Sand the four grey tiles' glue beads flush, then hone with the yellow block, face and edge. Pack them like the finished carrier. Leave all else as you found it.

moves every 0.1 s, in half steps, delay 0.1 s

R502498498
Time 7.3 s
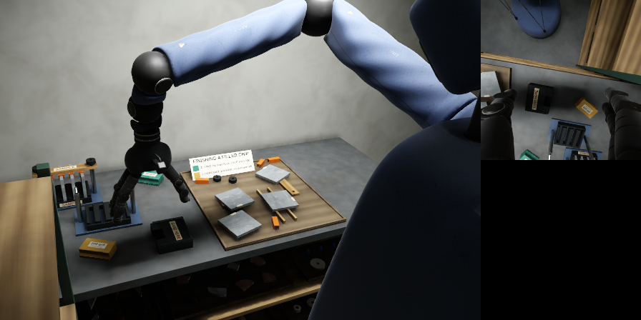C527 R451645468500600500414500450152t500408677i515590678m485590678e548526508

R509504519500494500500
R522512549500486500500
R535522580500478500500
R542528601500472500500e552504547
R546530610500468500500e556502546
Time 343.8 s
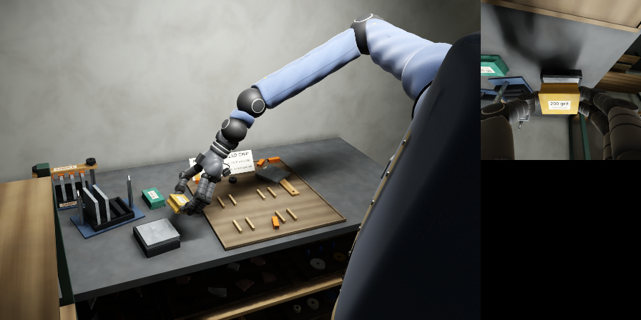C527 R469668509440570462550497414060t500456676i515538677m485540677e608552573

R540498524457514537500e624564493
R534498521445530513500e582544491
R520498513436544480500e546524495
R509498505431550462500e522514497
R506500499431552458500e516510498
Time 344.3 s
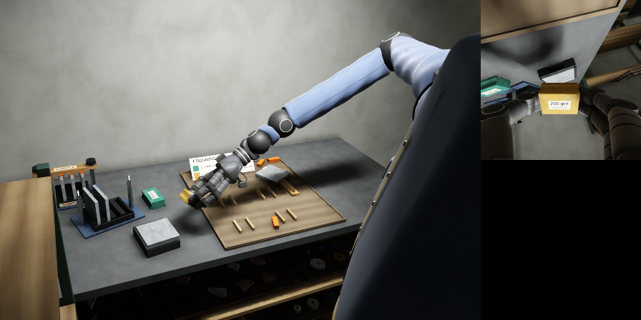C527 R475668512429554455519453414060t500456676i515538677m485540677e627562572

R504498501431552460500
R506502499431550460500
R504500499431550460500
R502502498431550460500e502506500
R502502498431548460500
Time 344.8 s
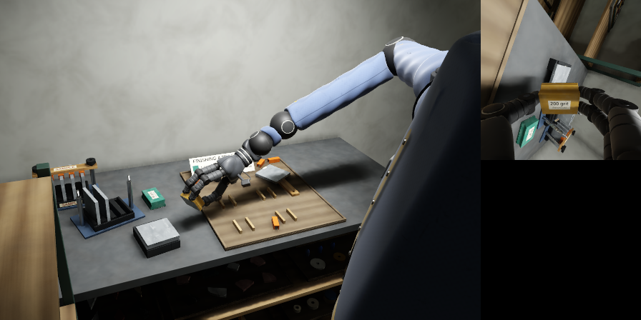C527 R476668513428553456460415465060t500456676i515537677m485540677e629564571

R502502498431548460500
R502500498431550458500
R501502496429548460500
R502502498429548460500e502512498
R502504500429548459500
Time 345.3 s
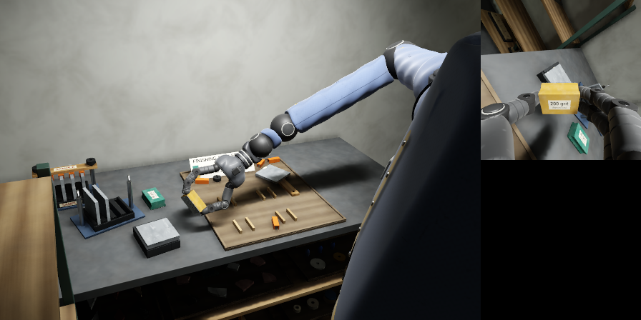C527 R476670513427551454431447550060t500456676i515537677m485540677e631567571

R504506497429550459500
R504510497427548461500e502516498
R508530501433536476500e502524498
R511554504444524495500
R514562502464512504500
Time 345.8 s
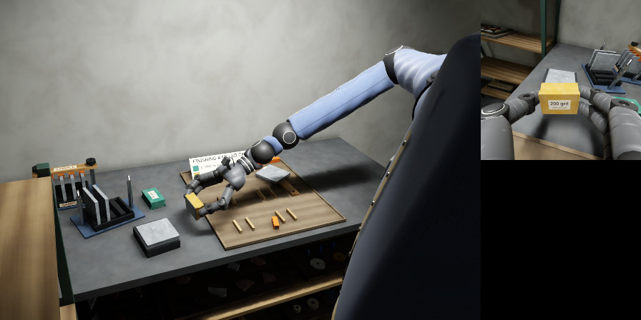C527 R477677514424543451447501585060t500456676i515537677m485540677e631574570

R508550501485504506500
R504530499
R502516498
R501504496500500500500
R501500496
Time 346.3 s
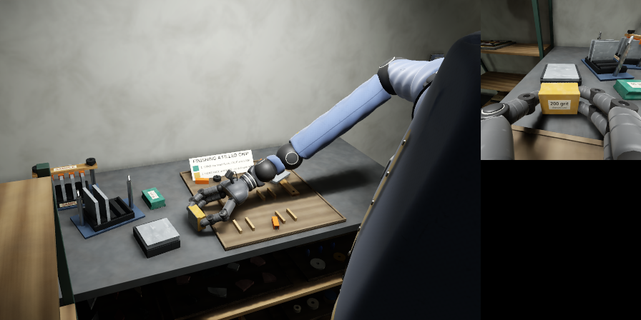C527 R478685514422537450448506585060t500456676i515537677m485540677e629579569

R502498498500502500500
hold
R500498498500500500500
hold
R499496496
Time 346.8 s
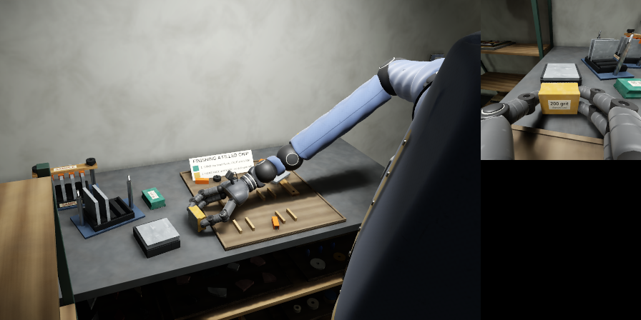C527 R478685514422537450448506585060t500456676i515537677m485540677e629580569

R488496488
R472498478500500498500
R459502472e456512503
R455502471e452510503
R459500472502500500500
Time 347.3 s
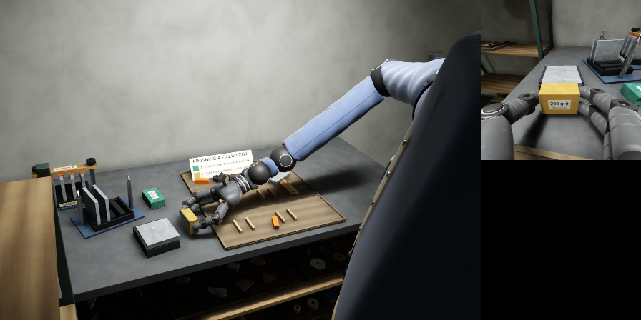C527 R470686509422537450448507585060t500456676i515537677m485540677e621582570

R470500476
R479496483
R484496486
R491496491
R497498494
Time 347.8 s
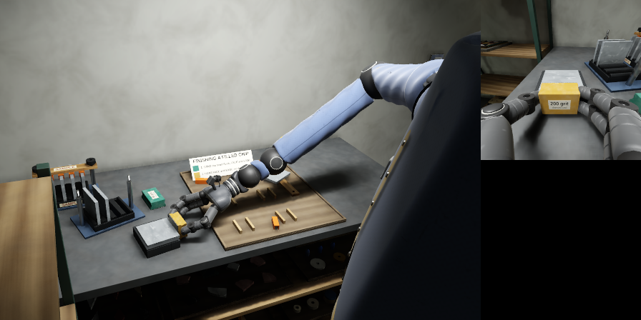C527 R464686505422538450448507585060t500456676i515537677m485540677e616584570

hold
hold
R508498476
R513496468
R492496503
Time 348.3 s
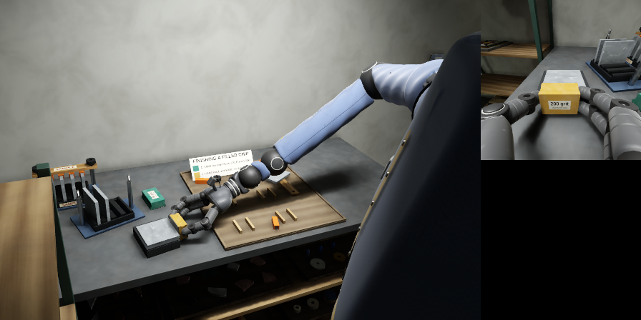C527 R466686503422538450448507585060t500456676i515538677m485540677e616584570

R470496539500500500500e478498501
R489498506e490496502
R518496459
R503496483
R476494530
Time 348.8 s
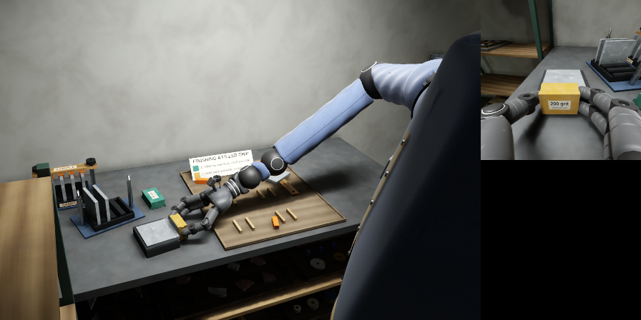C527 R465687504422538450449507586060t500456676i515537677m485540677e616584570

R491496505
R520498460e508502499
R506498485e498498500
R477496532
R491496505
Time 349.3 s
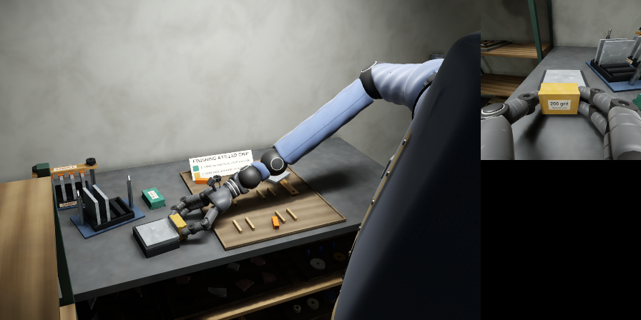C527 R463686507422538450448507585060t500456676i515537677m485540677e614584570

R520496460
R504496487
R477496532e482500501
R493496507e490496502
R520498460
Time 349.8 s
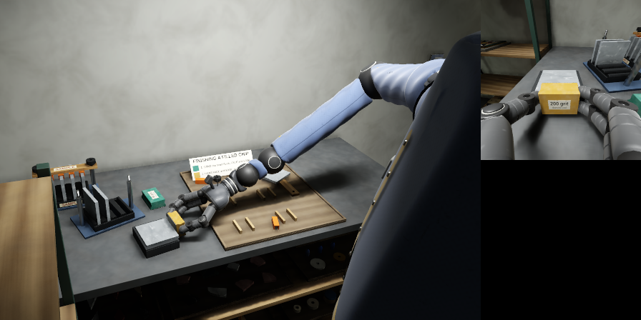C527 R463686506422538450448507585060t500456676i515537677m485540677e614583570

R506496487
R479496532
R493498505
R520498460
R504496487e500500500
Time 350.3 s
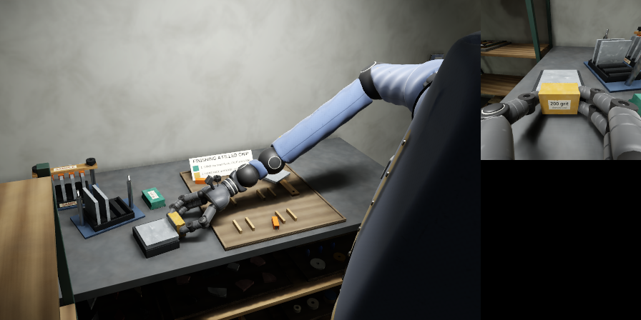C527 R465687503422538450449507585060t500456676i515537677m485540677e616584570

R477494534e482498501
R493496507e492496501
R520498460
R506496487
R479496532
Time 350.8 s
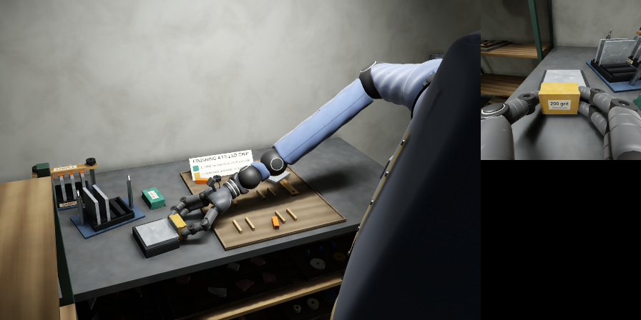C527 R464686505422538450449507586060t500456676i515537677m485540677e615584570

R493498505
R520498460
R506496487e500500500
R479494532e482498501
R493496505e494498501
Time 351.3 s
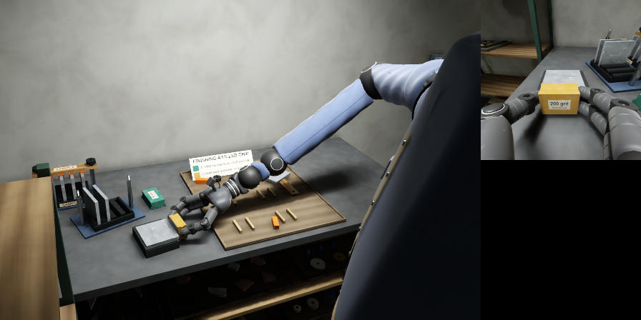C527 R463686507422538450449507585060t500456676i515537677m485540677e614584570

R520498460
R506496487
R479496532
R493498507
R520498460e508502499
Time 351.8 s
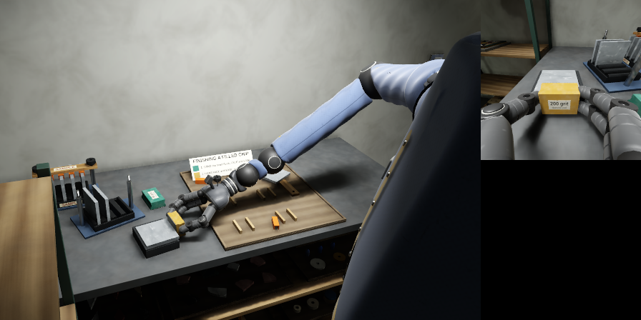C527 R463686506422538450448507585060t500456676i515537677m485540677e615584570

R506496487e498498500
R477494532
R493498507
R520498460
R504496487
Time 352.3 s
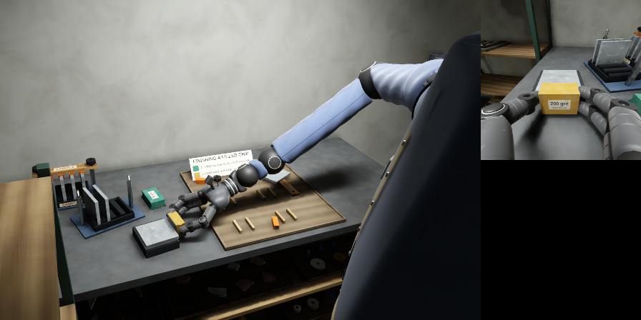C527 R465687503422538450449507585060t500456676i515537677m485539677e616584570

R477494534e484500500
R493496505e492496501
R521500456e506502499
R515498469
R493496507
